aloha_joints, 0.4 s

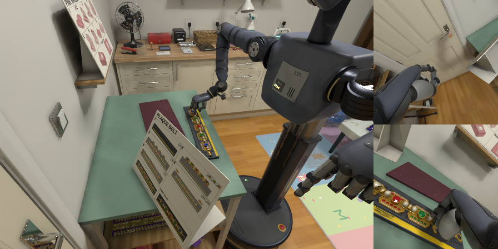R joints 5 94 -78 128 -49 -53 138, 308 -395 46, 30 2 -95, 94 -16 30, 0, tips 21 44 80, 17 47 124, 6 44 74, -10 40 66, -22 39 59. L joints 69 95 -36 127 91 -84 34, 398 384 414, 0 0 -100, -100 0 0, 0, tips 33 -78 94, 28 -110 122, 5 -40 64, -10 -38 59, -22 -37 55. Torso joints 773. Base. Camera 729 474 718, -31 -72 -62, -93 37 3
[1.196, 1.662, -0.632, 2.216, 1.582, -1.459, 0.591, 0.00, 0.033, -0.078, 0.094, 0.028, -0.110, 0.122, 0.005, -0.040, 0.064, -0.010, -0.038, 0.059, -0.022, -0.037, 0.055, 0.079, 1.639, -1.358, 2.240, -0.856, -0.930, 2.401, 0.00, 0.021, 0.044, 0.080, 0.017, 0.047, 0.124, 0.006, 0.044, 0.074, -0.010, 0.040, 0.066, -0.022, 0.039, 0.059, 0.773, 0.000, 0.000, 0.000]

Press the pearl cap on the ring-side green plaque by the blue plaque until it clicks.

[1.196, 1.651, -0.629, 2.215, 1.575, -1.468, 0.596, 0.00, 0.033, -0.078, 0.094, 0.028, -0.109, 0.122, 0.006, -0.040, 0.065, -0.010, -0.038, 0.058, -0.022, -0.037, 0.055, 0.077, 1.608, -1.359, 2.207, -0.862, -0.926, 2.402, 0.00, 0.021, 0.044, 0.080, 0.017, 0.048, 0.124, 0.006, 0.044, 0.074, -0.010, 0.040, 0.066, -0.022, 0.039, 0.060, 0.773, 0.000, 0.000, 0.000]
